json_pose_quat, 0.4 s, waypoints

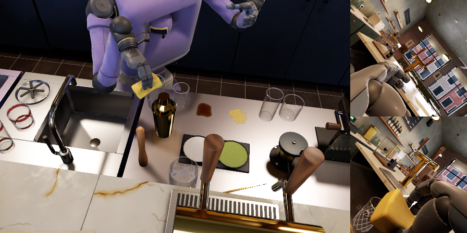R 559 -342 504, 45 -11 -88, 86 -21 47, 36, tips 16 14 106, 26 65 107, 7 65 107. L 536 84 596, -15 -98 11, -99 15 1, 83, tips 17 11 104, 26 -92 107, 7 -92 107. Camera 1187 -716 1212, -49 40 -77, 60 80 3
{"right": {"position": [0.559, -0.342, 0.504], "rotation": [0.187, 0.764, 0.599, 0.150], "gripper": 0.036, "thumb": [0.016, 0.014, 0.106], "index": [0.026, 0.065, 0.107], "middle": [0.007, 0.065, 0.107]}, "left": {"position": [0.536, 0.084, 0.596], "rotation": [0.567, 0.436, -0.504, 0.484], "gripper": 0.083, "thumb": [0.017, 0.011, 0.104], "index": [0.026, -0.092, 0.107], "middle": [0.007, -0.092, 0.107]}}

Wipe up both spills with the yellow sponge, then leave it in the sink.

{"right": {"position": [0.560, -0.245, 0.531], "rotation": [0.132, 0.732, 0.650, 0.155], "gripper": 0.021, "thumb": [0.017, 0.021, 0.106], "index": [0.026, 0.061, 0.106], "middle": [0.007, 0.062, 0.106]}, "left": {"position": [0.536, 0.085, 0.595]}}
